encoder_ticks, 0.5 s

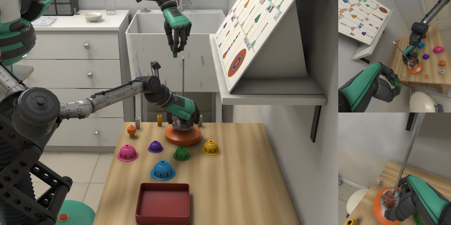R joints 52 25 -63 83 33 -48 64, 589 5 63, 0 43 -90, 100 0 0, 45, tips 15 5 124, 15 88 125, 7 44 74, -10 40 66, -21 39 60. L joints 110 55 -107 93 113 -50 -26, 557 181 253, 1 0 -100, -56 83 -1, 8, tips 16 -34 123, 24 -57 126, 5 -57 124, -10 -43 56, -22 -42 51. Torso joints 259. Base. Camera 590 -1102 653, -4 89 -45, 100 4 -1
2639,2335,1335,2994,2425,1499,2775,45,15,5,124,15,88,125,7,44,74,-10,40,66,-21,39,60,3303,2678,833,3107,3330,1484,1753,8,16,-34,123,24,-57,126,5,-57,124,-10,-43,56,-22,-42,51,259,0,0,2048

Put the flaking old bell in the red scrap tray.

2639,2335,1335,2994,2424,1499,2775,34,15,13,124,15,79,125,7,44,74,-10,40,66,-21,39,60,3303,2677,832,3106,3330,1484,1755,0,16,-42,121,23,-52,124,6,-54,123,-11,-43,56,-22,-41,51,259,0,0,2048
